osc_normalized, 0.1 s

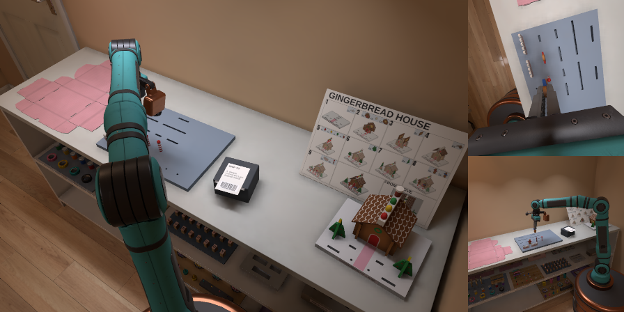R 630 332 187, 5 14 -99, 95 -32 0, 5. Camera -227 -277 959, 66 21 -72, 25 -97 -5

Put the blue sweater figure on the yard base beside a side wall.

[-0.055, -0.163, 0.004, 0.000, 0.000, 0.000, 1.00]
